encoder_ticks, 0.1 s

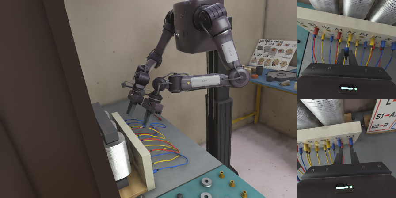R joints 32 6 -62 82 -21 -73 78, 516 87 994, 50 6 -87, 11 -99 0, 22. L joints -15 22 -10 115 -4 -70 40, 464 257 996, 48 13 -87, 26 -97 0, 13. Torso joints 942. Base. Camera 629 1102 1485, -21 -90 -38, -95 27 -12
2411,2117,1338,2977,1809,1218,2932,22,1876,2302,1937,3355,1997,1255,2499,13,942,0,0,2048

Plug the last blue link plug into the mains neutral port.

2370,2182,1373,3057,1820,1179,2951,22,1919,2300,1892,3324,2003,1253,2494,0,942,0,0,2048
